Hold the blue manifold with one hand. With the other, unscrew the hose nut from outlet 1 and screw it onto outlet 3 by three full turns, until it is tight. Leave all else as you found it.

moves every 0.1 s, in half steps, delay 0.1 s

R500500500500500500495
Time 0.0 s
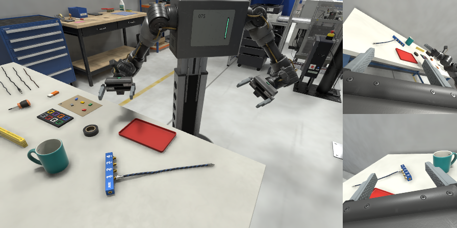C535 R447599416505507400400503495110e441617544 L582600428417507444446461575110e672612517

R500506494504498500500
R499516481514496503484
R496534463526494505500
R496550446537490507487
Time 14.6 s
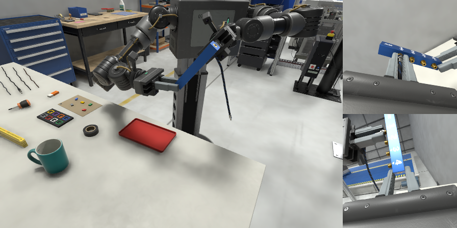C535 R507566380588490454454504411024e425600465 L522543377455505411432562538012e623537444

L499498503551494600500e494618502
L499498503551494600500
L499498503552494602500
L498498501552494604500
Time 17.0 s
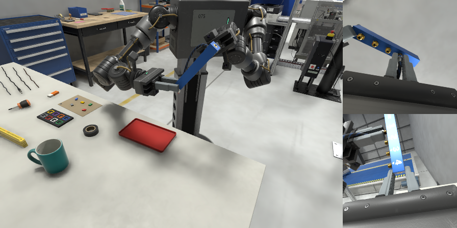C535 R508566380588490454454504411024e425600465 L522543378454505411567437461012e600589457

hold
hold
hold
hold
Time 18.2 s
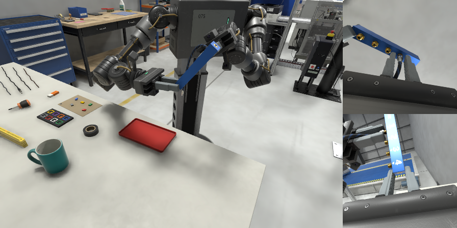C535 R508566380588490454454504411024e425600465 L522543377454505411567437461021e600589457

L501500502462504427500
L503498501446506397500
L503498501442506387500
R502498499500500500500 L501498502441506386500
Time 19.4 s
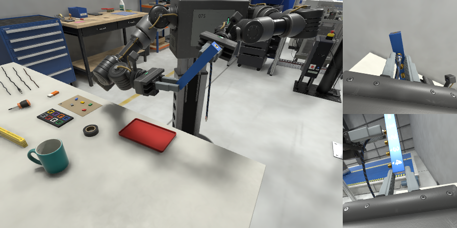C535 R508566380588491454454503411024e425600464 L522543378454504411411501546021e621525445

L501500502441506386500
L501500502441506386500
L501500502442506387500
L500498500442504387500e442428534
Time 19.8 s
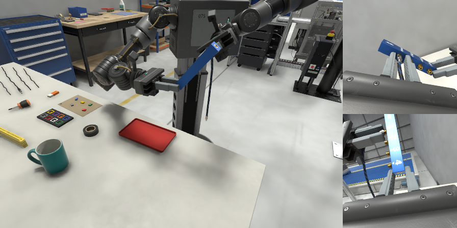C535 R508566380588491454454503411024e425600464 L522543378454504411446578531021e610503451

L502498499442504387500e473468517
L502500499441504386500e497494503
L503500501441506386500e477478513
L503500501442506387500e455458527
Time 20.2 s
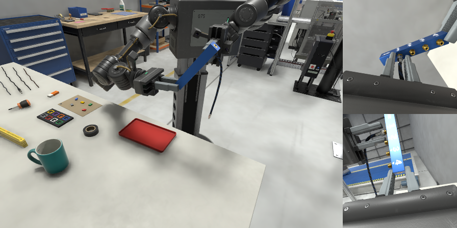C535 R508566380588491454454504411024e425600464 L522543377455504411521598494021e605497454

L497498503442506387479e435448541
L495498504458504418500
L499498503480502461500
hold
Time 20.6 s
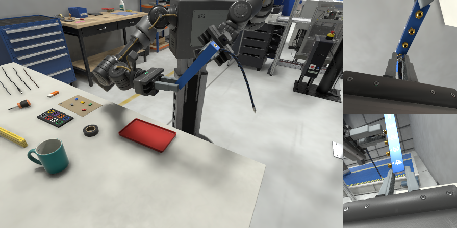C535 R507566380588490454454504411024e425600464 L521543378454504411568566468012e595489460

R506500500
L504498499517498532500
L499498503539496575500
L498498501555494605500
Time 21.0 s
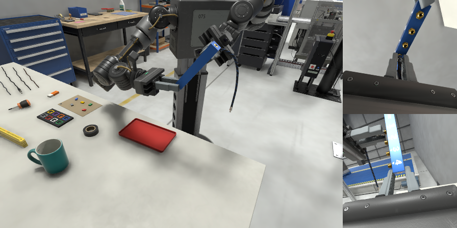C535 R508566380588490454454504411024e425600464 L522543378454505411552582478012e601493457

L502500499558494613500
L504500499558494613500
L501498502558494613500
L499498503559494614500
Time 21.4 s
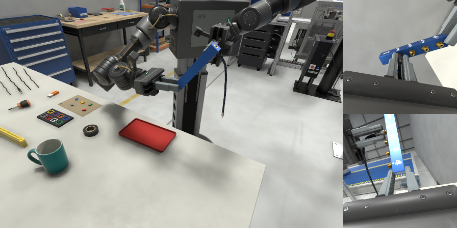C535 R508566380588491454454504411024e425600464 L522543378455505411477596517012e617512447

L496498501558494613500
L498500501559494614500
L500500500558494613500
L500500500558494613500
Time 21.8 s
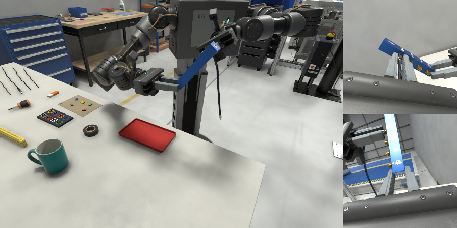C535 R508566380588491454454504411024e425600464 L522543378454505411419539544012e623537444

L499500503558494613500
L497500503558492613500e475632512
L496500501558492613500
L496500501558494613500
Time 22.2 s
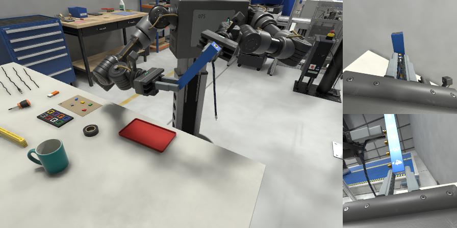C535 R508566380589491454455504411024e425600465 L523543378454505411421452538012e619563446

L496498501558494613500
L497498503558494613500
L495498504558494613500
L494498502558494613500e422572542
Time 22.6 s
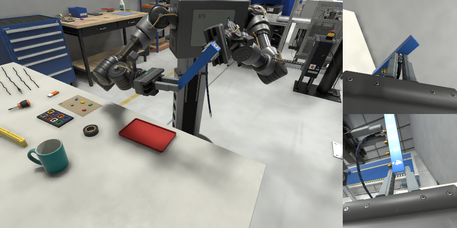C535 R508566380588491454454504411024e425600465 L523543378454505411481402504012e607584453

L494498502559494614500e450538526
L496498501559492614500e481510507
L499496503557494611500e497496499
L499498503543496580500e501496497
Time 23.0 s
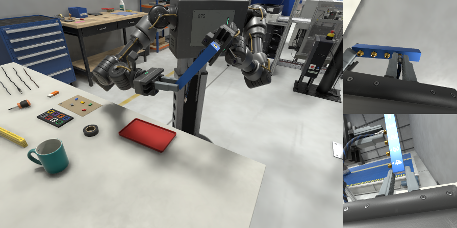C535 R508566380588491454454504411024e425600465 L523544378455505411555423467012e601589457

L496496501520498539500
hold
L496498501
hold
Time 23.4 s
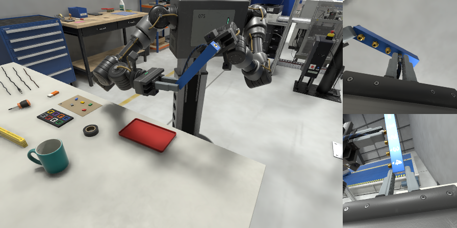C535 R507566380588490454454504411024e425600465 L522543378455505411568437462012e601589457

hold
hold
hold
hold
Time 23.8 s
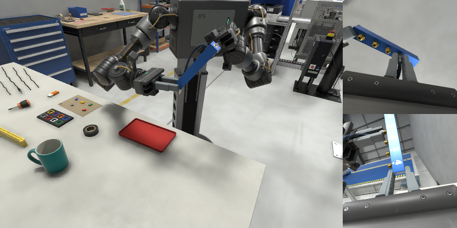C535 R508566380588490454454504411024e425600465 L523543378455505411568437462012e601589457

hold
hold
hold
hold
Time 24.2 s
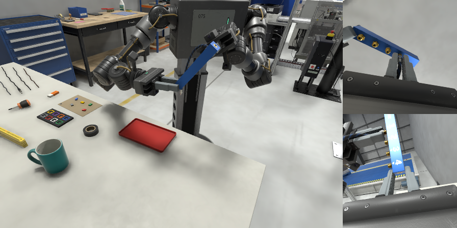C535 R508566380588490454454504411024e425600465 L523543378455505411568437462012e601589457

hold
hold
L498498501500500500510
L498498501500500500509
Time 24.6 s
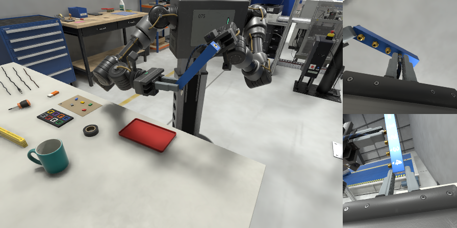C535 R508566380588490454454504411024e425600465 L522543378455505411568437462012e600589457

hold
hold
L499498503494502490500
L499498503474504452500
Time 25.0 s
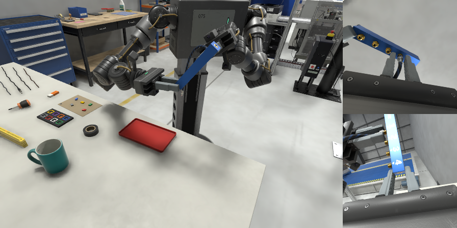C535 R508566380588491454455504411024e425600464 L522543378454505411567436462021e601589456

L501498502454506413500
L503498501444506391500
L503500501441506386500
L501500502441506386500
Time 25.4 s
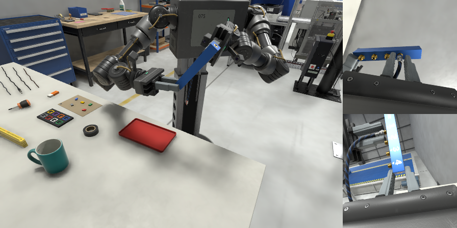C535 R508566380589491455455503411024e425600465 L522543378454505411507401491021e615572448

L501500502442506387500
L499498503442506387500
L501498502441506386500
L500500500442506387500
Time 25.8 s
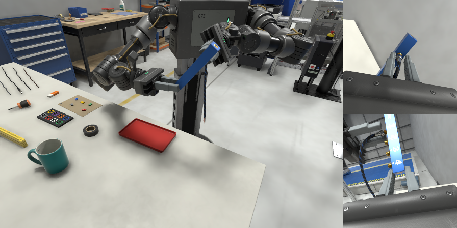C535 R508566380589491454454503411024e425600464 L522543378455505411436429529021e623548444

L500500500442506387500
L501500502444506387500e485366510
L501498502443506385500
L501498502442506387500
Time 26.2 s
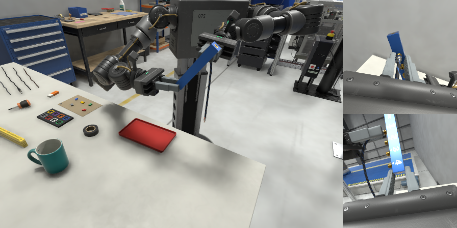C535 R508566380588491454454503411024e425600464 L522543378455505411412511546021e620521445

L501500502442506387500
L501500502442506387500
L500500500444506387500e441416536
L500498500441506386500e458448525
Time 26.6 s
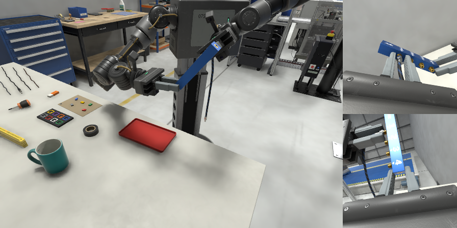C535 R508566380588491454454503411024e425600464 L522543378454504411452583528021e609501452

L501498502441506386500e485482510
L503500501442506387500e490490506
L503500501442506387500e471472518
L500498500442506387500e447454530
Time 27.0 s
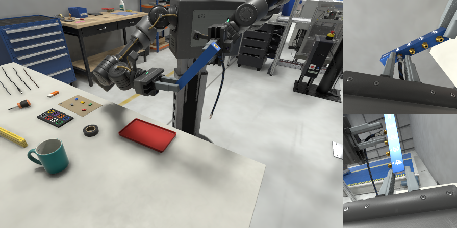C535 R508566380588491454454504411024e425600464 L523543377454505411528595490021e604496455

L497498503446506397479
L497498503465504434500
L501500502487500473500
hold
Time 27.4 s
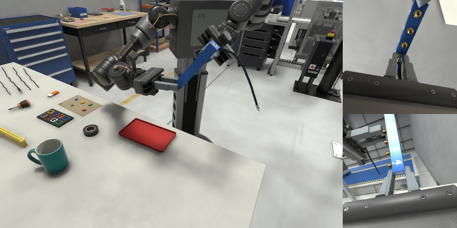C535 R507566380588490454454504411024e425600465 L522543378454505411569565468012e594489460

L506498498506498510500
L502498499526498548500
L499498503546496587500
L501500502557494611500
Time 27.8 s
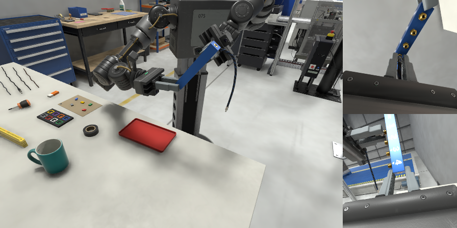C535 R507566380588490454454504411024e425600465 L522543378454505411546587481012e602494456

L502500499559494614500
L502500499559494614500
L500498500559494614500
L499498503559494614500e552626468
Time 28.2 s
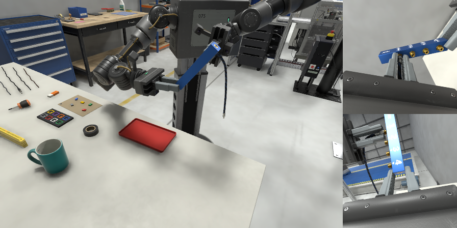C535 R508566380588491454454504411024e425600465 L522543378454505411470593521012e617514447

L499498503558494613500
L500500500559494614500
L500500500559494614500
L498500501558494613500
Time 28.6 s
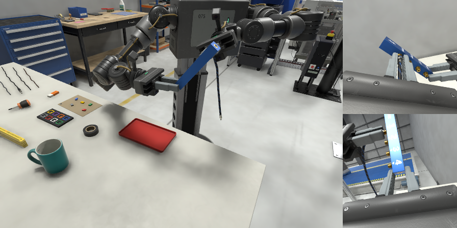C535 R508566380588491454454504411024e425600464 L522543378454505411416529545012e623540443

L497500503557494611500
L497500503558494613500
L497500503558494613500
L496500501561494614500
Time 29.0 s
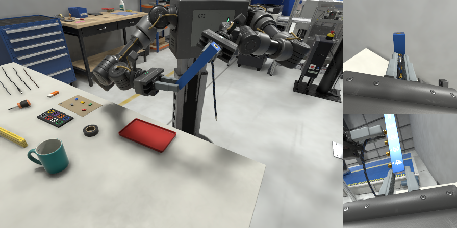C535 R508566380589491454454504411024e425600464 L523543378454505411424446536012e619565446

L496498501561494614500
L494498502561494614500
L495498504558492613500
L497500503558492613500e431560538
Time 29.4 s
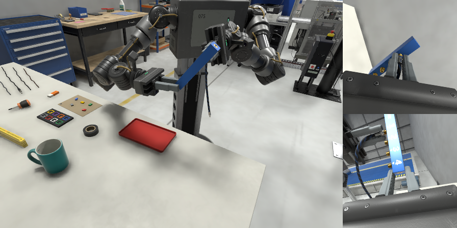C535 R508566380588491454454504411024e425600465 L523543377454505411489401500012e605585454

L497498503558494613500e464526519
L496498501559494614500e485508506
L498498501554494603500e489504504
L498498501535496566500e491504504
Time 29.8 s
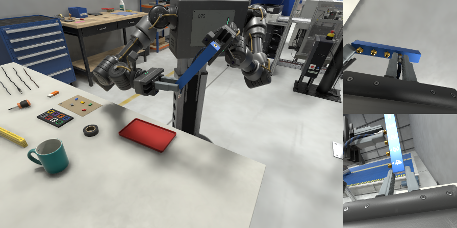C535 R508566380588491454454504411024e425600465 L523544377455505411560428465012e600590457

hold
L497498503501500504500
hold
hold
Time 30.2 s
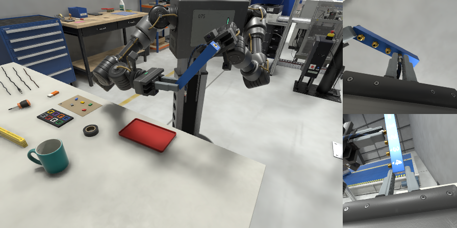C535 R507566380588490454454504411024e425600465 L522543378455505411568437462012e599590457

hold
hold
hold
hold
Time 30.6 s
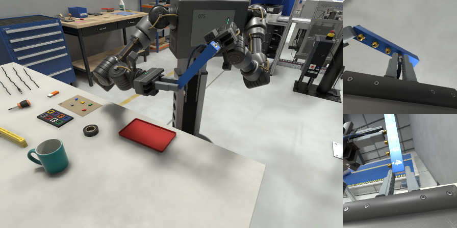C535 R508566380588490454454504411024e425600465 L522543378455505411568437462012e599590457

hold
hold
hold
hold
L498498501500500500510
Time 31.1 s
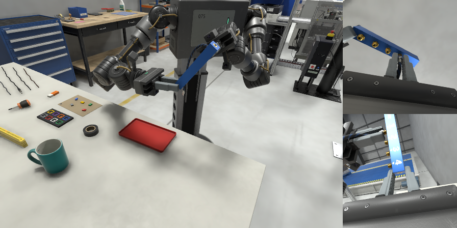C535 R508566380588490454454504411024e425600465 L522543378455505411568437462012e599590457

L498498501500500500509
hold
hold
L501500502499500498500
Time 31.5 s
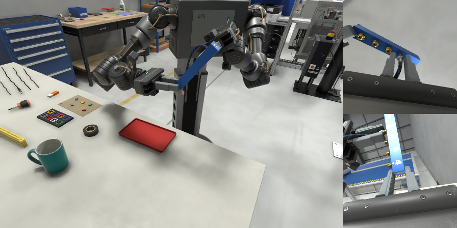C535 R508566380589491454455504411024e425600464 L522543378455505411568437462021e599590457

L501500502490502480500
L501498502477504458500
L503498501464504431500
L503500501454504411500
